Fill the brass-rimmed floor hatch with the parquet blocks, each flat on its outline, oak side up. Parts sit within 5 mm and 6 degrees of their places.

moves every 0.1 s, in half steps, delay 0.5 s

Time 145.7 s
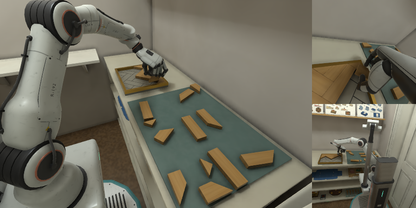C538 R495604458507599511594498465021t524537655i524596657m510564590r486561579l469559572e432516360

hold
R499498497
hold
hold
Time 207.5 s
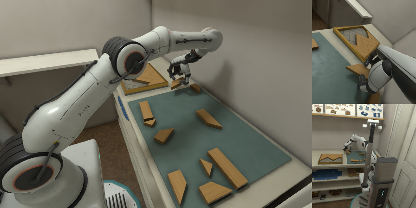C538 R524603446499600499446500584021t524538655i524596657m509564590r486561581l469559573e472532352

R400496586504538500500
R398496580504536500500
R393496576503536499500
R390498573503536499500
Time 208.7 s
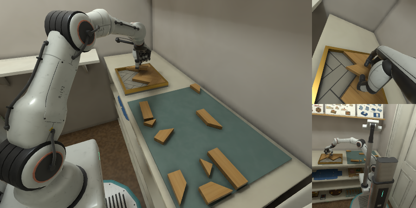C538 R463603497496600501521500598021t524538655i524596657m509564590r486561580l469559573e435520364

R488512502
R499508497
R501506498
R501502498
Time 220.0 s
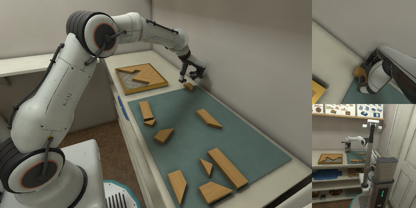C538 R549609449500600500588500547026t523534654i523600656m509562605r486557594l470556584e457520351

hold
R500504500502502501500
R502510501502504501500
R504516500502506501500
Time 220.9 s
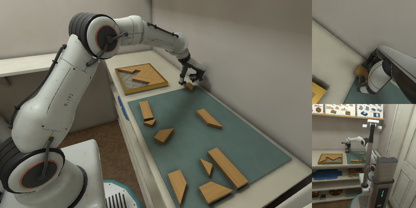C538 R550613449500600500590500544026t523534654i523600656m509562605r486557594l470556584e458521352

hold
hold
Rt501506500i501495500
hold
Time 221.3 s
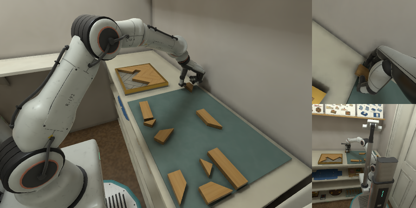C538 R550615449500600501590500543026t523534654i523600656m509562605r486557594l470556584e458522353

Ri501495500
Rt500500499i500498499
Rt500505498i501493497m500500497r500501497l500500498
Rt501511496i502489495m500500495r500500496l501500496
R499494497t501513496i502488496r500500496
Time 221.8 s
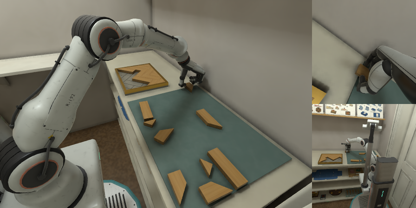C538 R550615450500600501590500543022t524536654i524597656m509562605r486557594l470556584e458522353

R499488497t501514495i502487495m500500495r500500496l501501496
R499480497m500500496r500500496l501501496
R499472497m500500496r500501496
R499470497m500500496r500501496l500501497
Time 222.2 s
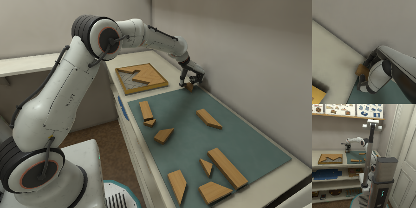C538 R550615450500600501590500543021t524537655i524596656m509562603r486557592l470556583e458522353

R499472497m500500496r500501496l500501497
R499478497m500500496r499501496l500501497
R499484497t501515495m501501496r499501497l500501497
hold
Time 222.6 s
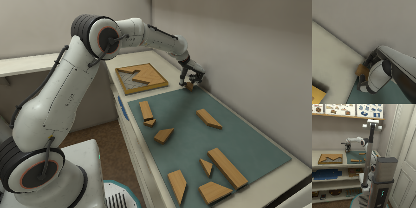C538 R550613449500600501590500543021t524537655i524596656m509562597r486557587l470557578e458521353

Ri502487495m500502498r500502498l500501499
hold
hold
R481488503500506500500r499502499
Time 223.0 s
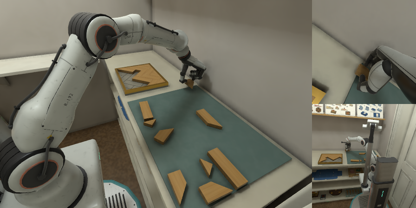C538 R550608449500600501590500543021t524537655i524596656m509562592r486558582l470558574e457520352

R457478508500514500500
R427472512500522500500
R406476516500530500500
R386486517498538499500
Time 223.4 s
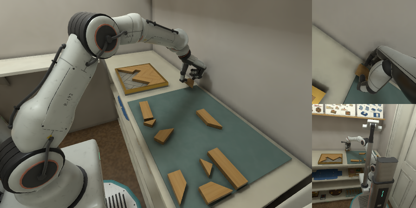C538 R550608449500600501590500543022t524537655i524596656m509564589r486560580l469559573e457520352

R374494514497542501500
R372498508497542501500
R372498504497542501500
R374500498497542503500
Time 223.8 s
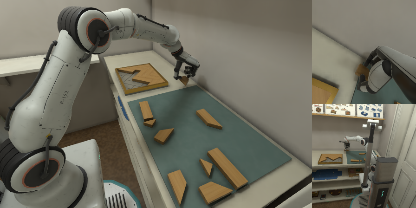C538 R536603452500600502596500528022t524537655i524596656m509564589r485561579l469559573e450516352

R376500495497542503500
R389498489497538503500
R401500488497534503500
R425508487497526503500
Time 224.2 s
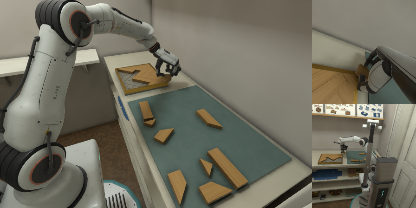C538 R509603455501600502600499496022t524537655i524596656m509564589r485561579l469559573e438514355

R452514490497516503500
R476516494497508503500
R493514497
R499514497
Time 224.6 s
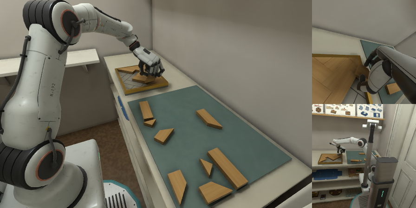C538 R486602453501600502595499468022t524537655i524596656m509564589r485561579l469559573e429514359

R499508497
R499502497
hold
hold
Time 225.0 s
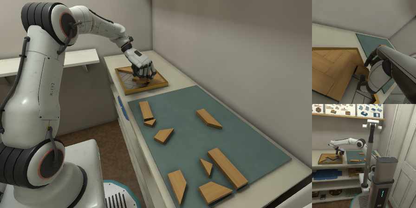C538 R479606452501600501592499460022t524537655i524596656m509564589r485561579l469559573e427516361

R498500495503500499500
R498502490505500498500
R497502492503500497500
R498504495502500496500
R499510497
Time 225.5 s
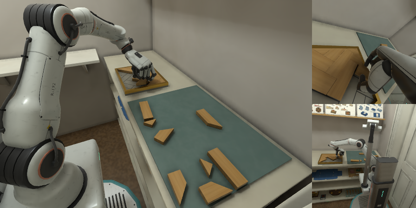C538 R479607452501600500592500461022t524537655i524596656m509564589r485561579l469559573e428516361

R501512498
R501514498
R502516496
R503510497
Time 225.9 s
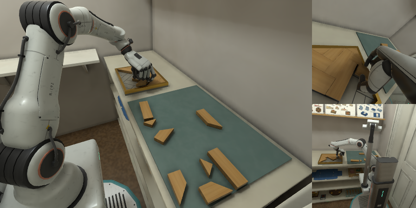C538 R479608452502600503592499461022t524537655i524596656m509564589r485561579l469559573e427515360

R506506496
R506502496
R506500496
hold
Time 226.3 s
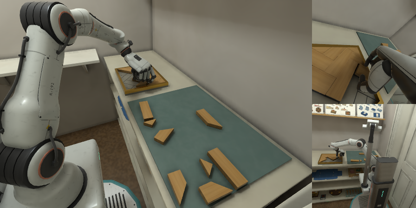C538 R479612452503600503592498461022t524537655i524596656m509564589r485561579l469559573e427516361

R504498495
hold
hold
R505498493
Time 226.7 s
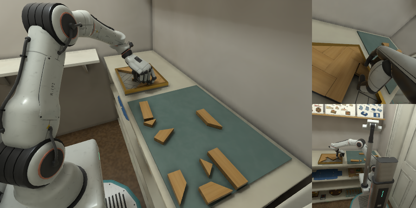C538 R480613452503600503592499461022t524537655i524595656m509564589r485561579l469559573e427516361

hold
R505498493
Rt501512495i501492497
Rt500504498i500497499
Rt499500500i500501500
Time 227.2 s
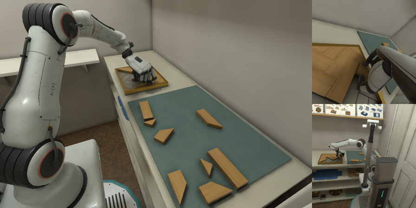C538 R480613452503600503592499461022t525536655i524595656m509564589r485561579l469559573e428516361

Rt499499500i500502500
Rt499498500i500503500
Rt500497500i500504500m500500501r500500501l500500501
Rm500499502r500499502l500499502
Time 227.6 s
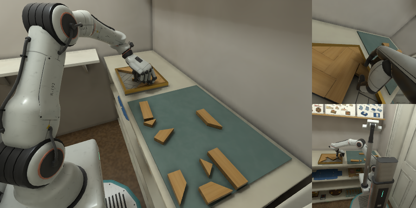C538 R480613452503600503592499461022t525536656i525594656m509564589r485561579l469559573e428516361

Rt499499499i499503500m500499507r500500505l500500504
Rt499500499m500498510r500500506l501497507
Rm500498511r500499506l501499504
Rt500501500m500499508r500500505l502497505
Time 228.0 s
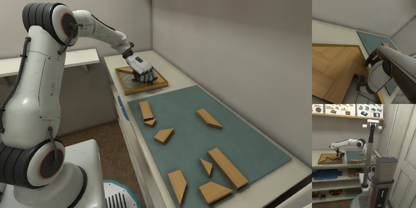C538 R481613451503600503592499461025t524534656i524596656m509564589r485561579l469559573e428516361

R499492497m500500505r500497506l501498504
R499486497l501498504
R501478498r500498504l500500502
R503476497l500501502
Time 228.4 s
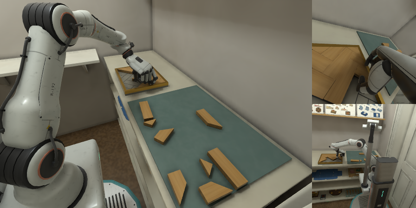C538 R481613451503600503592499461027t524533655i524600656m509562598r486560586l469557578e428516361

R516476487500496500500
R534480476500494500500
R559488458500490500500
R580496441500486500500
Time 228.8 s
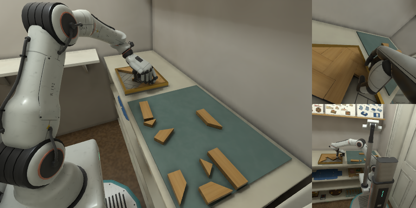C538 R481611451503600503592499461026t524533655i523600656m509562605r486557592l470555583e428515360

R595498425500484500500
R602496413500482500500
R600496408500482500500
R597498400499482497500
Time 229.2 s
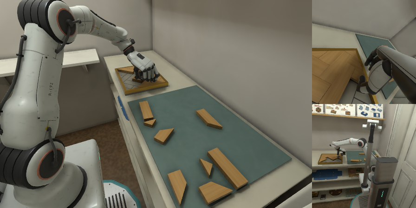C538 R489607446503600503594498465026t524533655i523600656m509562605r486557594l469556585e430512355

R590498397499482497500
R584496395499482497500
R580496390499482497500
R575498386499482497500
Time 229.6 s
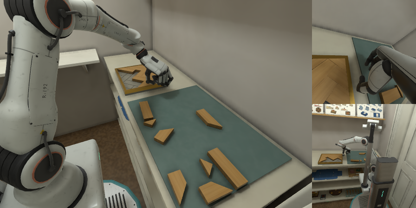C538 R507607432501600502597499476026t524533655i523600656m509562605r486557594l469556585e435505342

R570498382499482497500
R563498383499482497500
R557496383499484497500
R550496382498484499500
